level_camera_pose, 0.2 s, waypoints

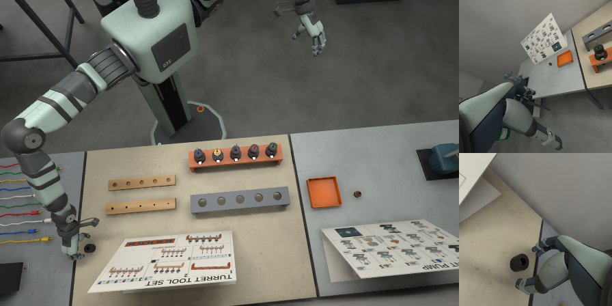R -547 1035 3, 0 100 1, -23 1 -97, 56, tips 12 5 104, 20 74 105, 5 74 105, -8 34 55. L 262 732 663, 0 100 0, -71 0 71, 81, tips 13 10 103, 18 -89 104, 3 -89 105, -11 -90 102. Base. Camera 1087, 0 94 34, 100 0 0
R363759251500600501477501403056t500500500i500500500m500500500r500500500 L565683416500600500429500571081t500500500i500500500m500500500r500500500 B500500500

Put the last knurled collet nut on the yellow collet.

R364760249500600500477500403056 L566683416
